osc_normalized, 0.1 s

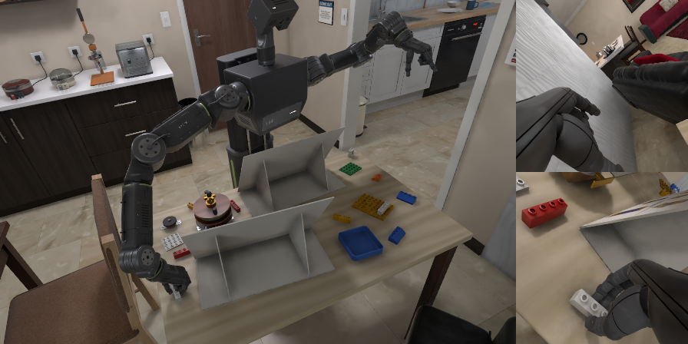R 296 -607 20, -3 -21 -98, 16 96 -21, 17, tips 13 24 105, 20 53 106, 5 55 105, -8 33 56, -18 33 50. L 431 370 452, 34 0 -94, -94 0 -34, 55, tips 13 6 104, 12 -86 105, 5 -36 62, -9 -34 55, -19 -34 49. Base. Camera 926 -705 817, -67 47 -57, 62 78 -8

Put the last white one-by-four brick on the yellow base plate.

[0.000, 0.000, 0.000, 0.000, 0.000, 0.000, 1.00, 0.000, -0.006, 0.000, 0.000, 0.000, 0.000, 0.000, -0.009, 0.000, 0.000, 0.000, 0.000, 0.000, 0.000, 0.000, 0.000, 0.000, 0.000, 0.000, 0.000, 0.000, -0.37, 0.000, 0.000, 0.000, 0.000, 0.000, 0.000, 0.000, 0.000, 0.000, 0.000, 0.000, 0.000, 0.000, 0.000, 0.000, 0.000, 0.000, 0.000]
